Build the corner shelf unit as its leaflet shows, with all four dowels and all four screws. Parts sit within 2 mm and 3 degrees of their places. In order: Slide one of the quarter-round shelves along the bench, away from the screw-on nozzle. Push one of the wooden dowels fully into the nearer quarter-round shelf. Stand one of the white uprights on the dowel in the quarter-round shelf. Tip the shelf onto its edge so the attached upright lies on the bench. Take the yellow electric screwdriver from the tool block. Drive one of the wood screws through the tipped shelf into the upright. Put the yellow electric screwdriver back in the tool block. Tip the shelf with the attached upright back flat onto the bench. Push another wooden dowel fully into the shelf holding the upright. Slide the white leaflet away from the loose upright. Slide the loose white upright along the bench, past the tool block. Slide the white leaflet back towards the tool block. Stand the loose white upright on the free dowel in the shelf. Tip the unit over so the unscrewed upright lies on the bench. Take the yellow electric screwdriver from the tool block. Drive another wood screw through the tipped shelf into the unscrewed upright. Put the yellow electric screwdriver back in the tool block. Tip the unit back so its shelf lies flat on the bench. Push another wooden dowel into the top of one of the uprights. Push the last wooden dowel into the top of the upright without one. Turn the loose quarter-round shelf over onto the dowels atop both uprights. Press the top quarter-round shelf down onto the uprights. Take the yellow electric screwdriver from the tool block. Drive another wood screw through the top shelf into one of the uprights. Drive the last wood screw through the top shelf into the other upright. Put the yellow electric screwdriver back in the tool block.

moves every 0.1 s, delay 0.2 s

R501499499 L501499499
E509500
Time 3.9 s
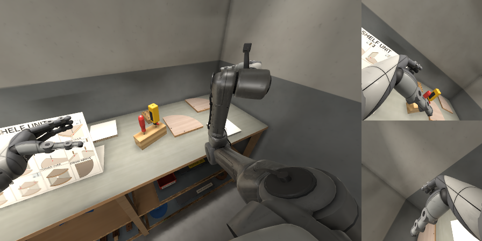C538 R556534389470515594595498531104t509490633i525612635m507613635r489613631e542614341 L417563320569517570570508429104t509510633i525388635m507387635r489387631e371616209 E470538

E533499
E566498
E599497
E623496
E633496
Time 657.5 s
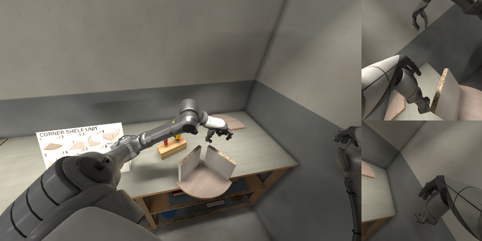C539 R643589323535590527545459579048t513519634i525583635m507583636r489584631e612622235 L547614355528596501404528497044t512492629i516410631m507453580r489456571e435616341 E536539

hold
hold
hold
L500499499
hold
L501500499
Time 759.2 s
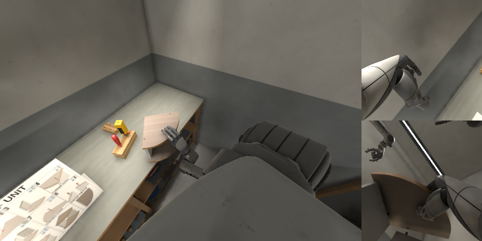C549 R477648358428478566502404471012t516534634i527563636m506563635r489562631e564645277 L345585305462590522555541427042t512489631i516409632m507453580r489456571e375607209 E457549

R501500498t499539482e498500500
Rt499538482i493478490e499500502
Rt499539482m500493497
Rt500539482
R500499500498501500500t500539482i495476489
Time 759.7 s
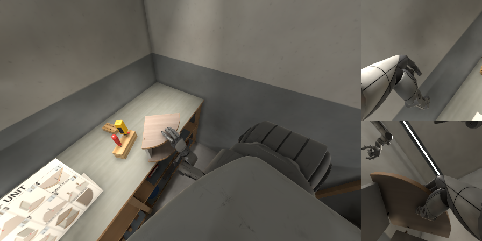C549 R477649358430478568504404473012t516534634i528563636m506563634r489562631e564645276 L345585305462590522555541427042t512489631i516409632m507453580r489456571e375607209 E457549

R500499499496501500500t500538482e503499499
Rt499538482
Rt499538482
Rt499538482
Rt499538482
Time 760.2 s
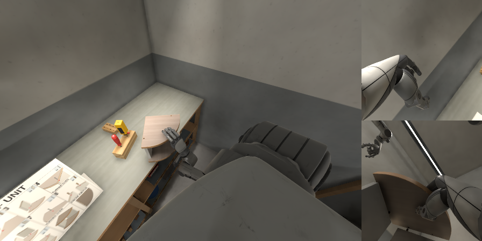C549 R477649358431481570504403477012t516535634i525563636m506563634r489562630e565645275 L345585305462590522555541427042t512489631i516409632m507453580r489456571e375607209 E457549

R501498500500500501500t499538482
R501498501499500502500t499538482
R500498502498500503500t499538482
Rt499539482
Rt499539482
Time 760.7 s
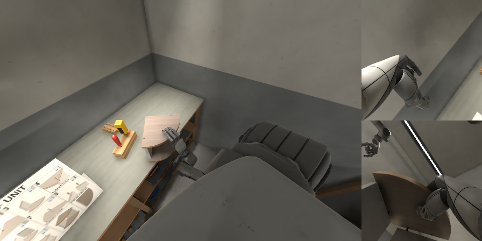C549 R477649358431480570505403478012t516535634i525563636m506563635r489562631e565645275 L345585305462590522555541427042t512489631i516409632m507453580r489456571e375607209 E457549

Rt499538482
Rt499538482
Rt499538482
R501499499t499539482
R501500499t499538482
R501501499t499539482
Rt499539482
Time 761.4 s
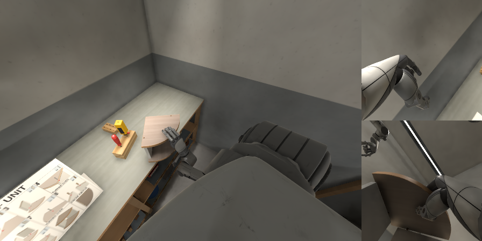C549 R477649358431481570506402479012t516534634i525563636m506563635r489562631e564645275 L345585305462590522555541427042t512489631i516409632m507453580r489456571e375607209 E457549

Rt499539482i496475488
Rt499538482r500496499
Rt499538482
Rt499539482
R501499499500500501500t499539482
R501502499502500503500t499539482r501496498e497500509
R501504499503500504500t499539482e496501514
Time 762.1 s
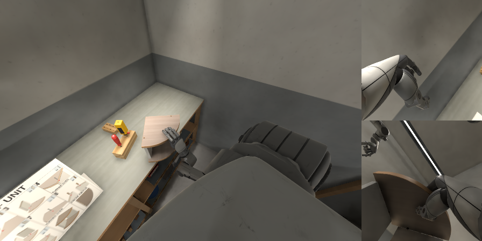C549 R477650358431480570506402479012t516534634i523563636m506563635r488562631e563645275 L345585305462590522555541427042t512489631i516409632m507453580r489456571e375607209 E457549

R501505499503499504500t499539482e495501515
R501504499503500504500t498538482e494500514
R501502499502500502500t498538482e496500509
Rt498538482
Rt498538482
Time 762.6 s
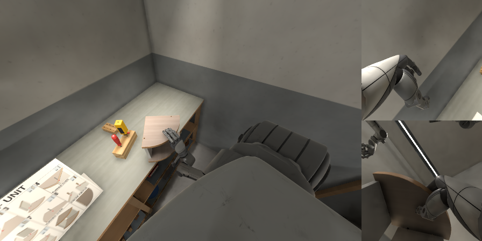C549 R477652358433474569512404475012t516535634i523563636m506563635r489562631e562646281 L345585305462590522555541427042t512489631i516409632m507453580r489456571e375607209 E457549

Rt498538482
R501499499t498538482
Rt498538482
Rt498538482
Rt498538482
Rt498531487i498480491m500494497r500497499
Rt498512496i500492497m500498499r500499500
Rt500499500i501500500m500501500r500501500
Ri500501500
Rt500499500
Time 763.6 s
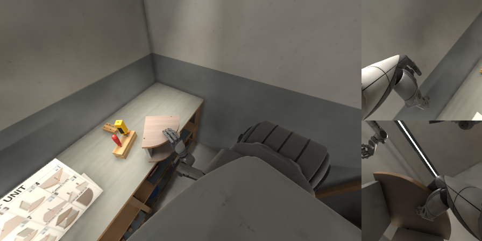C549 R477652358433473569512404475013t516534634i524564636m506564635r489563631e562646281 L345585305462590522555541427042t512489631i516409632m507453580r489456571e375607209 E457549

Ri499500500m500501500r500501500
Rt500498500i499502500m500502500r500503500
Rt499495500i500507499m500507500r500508500
Rt499492500i501511498m500510500r500511500
Rt498491500i501512499m500511500r500512500
Rt498490500i501511500m500511500r499511500
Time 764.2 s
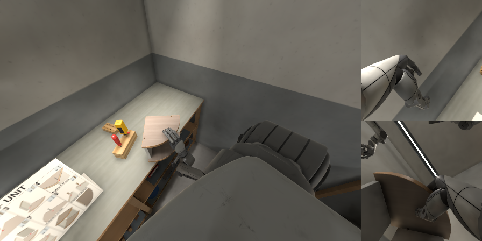C549 R477652358433473569513404475027t515528634i523572635m506571635r489571631e562646282 L345585305462590522555541427042t512489631i516409632m507453580r489456571e375607209 E457549

Rm500508500r499508500
Ri501503500
Rt500499500r500502500
hold
hold
hold
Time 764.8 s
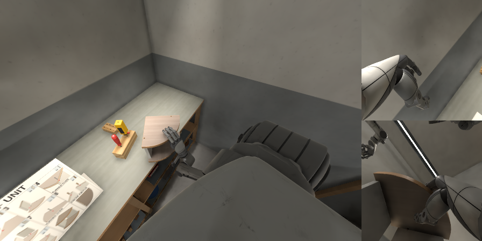C549 R477652358433473569513404475048t513519634i525583635m506583635r489583631e562646282 L345585305462590522555541427042t512489631i516409632m507453580r489456571e375607209 E457549

R506502494
R512505488
R518508481
R523507476
R526501473
R526491474
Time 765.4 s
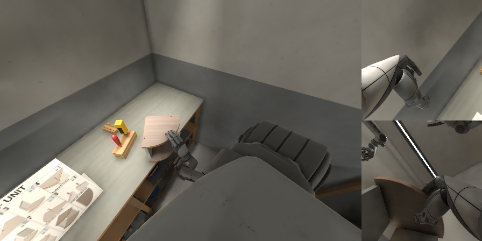C549 R482655353433473569512404475048t513519634i525583635m506583635r489583631e565645278 L345585305462590522555541427042t512489631i516409632m507453580r489456571e375607209 E457549

R518475482
R511461489
R506457494
R505459495
R504468497
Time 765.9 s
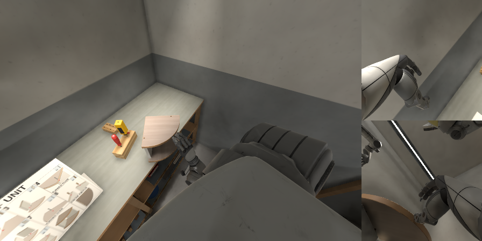C549 R491643343432474569512404475048t513519634i525583635m506583635r489583631e577641266 L345585305462590522555541428042t512489631i516409632m507453580r489456571e375607210 E457549

R503479497
R502489498
hold
hold
hold
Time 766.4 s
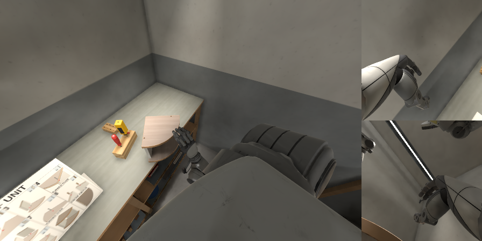C549 R493631342433473569512404475048t513519634i525583635m506583635r489583631e583638261 L345585305462590522555541427042t512489631i516409632m507453580r489456571e375607210 E457549

R494498504496499496500e503499503
R486496508492499491500e505498501
R481495511489498488500e504498498
R479494512488498487500
R478494513488498486500
R477494514487498486500
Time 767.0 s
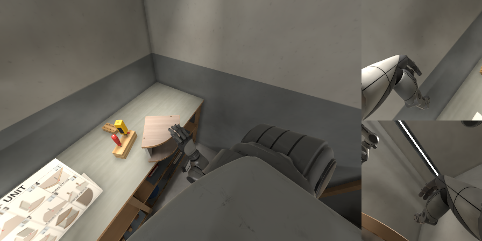C549 R487631345429487569502401484048t513519634i525583635m506583635r489583631e584637261 L345585305462590522555541427042t512489631i516409632m507453580r489456571e375607210 E457549

R477493514487498486500
R477493514487498486500
R477494514487498486500
R477494514487498485500
R476494514487497485500
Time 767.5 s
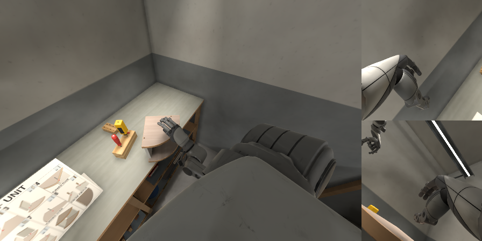C549 R474629353428521566477403507048t513519634i525583635m506583635r489583631e579639260 L345585305462590522555541428042t512489631i516409632m507453580r489456571e375607210 E457549

R476494514487498486500
R476493515487498486500
R476493514487498486500e464510532
R477494514487498486500e473506545
R477495515487498486500e481502558
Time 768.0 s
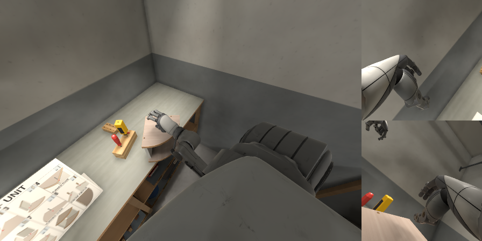C549 R461628360435554553452416527048t513519634i525583635m506583635r489583631e562645266 L345585305462590522555541428042t512489631i516409632m507453580r489456571e375607210 E457549

R476495516488498486500e482498565
R476495516488498486500e476494563
R476497515487498486500
R477502514488498487500
R482515511491498490500
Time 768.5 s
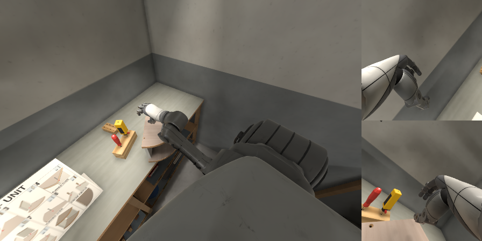C549 R448627368451580535432440541048t513519634i525583635m506583635r489583631e550646294 L345585305462590522555541427042t512489631i516409632m507453580r489456571e375607209 E457549

R488527507494499493500
R496529502
R500523499499500499500
R501512499
R501503499
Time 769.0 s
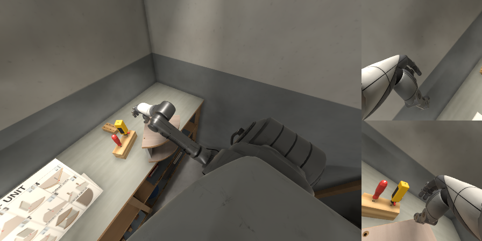C549 R441638372465591521422459547048t513519634i525583635m506583635r489583631e542643305 L345585305462590522555541427042t512489631i516409632m507453580r489456571e375607209 E457549

hold
hold
hold
R501502500
R501505500
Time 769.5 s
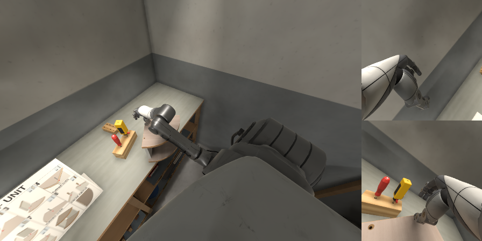C549 R441640372465591521422459547048t513519634i525583635m506583635r489583631e542643305 L345585305462590522555541427042t512489631i516409632m507453580r489456571e375607209 E457549

R501506499
R501507499
R500509500
R499511500t499497501
R499512500t499496501
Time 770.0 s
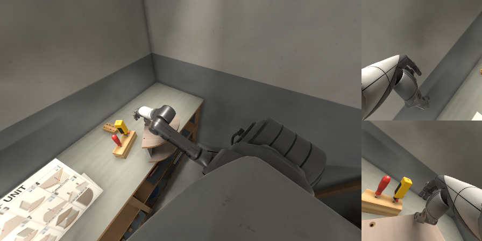C549 R440642373465591521422459547046t514521633i525583635m506583635r489583631e542644305 L345585305462590522555541428042t512489631i516409632m507453580r489456571e375607209 E457549

R499514500t499495501
R498516501t499493502
R498517501t498491502
R498518502t498488502
R499518502t497484502
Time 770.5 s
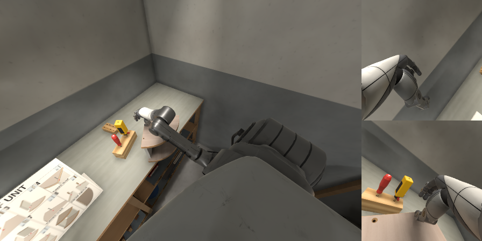C549 R440644373465591521422459547041t515525633i525583635m506583635r489583631e542644306 L345585306462590522555541428042t512489631i516409632m507453580r489456571e374607210 E457549

R499518503t497481503
R500519503t496477503
R500519504t495474503
R500519504t495470503
Rt494467503
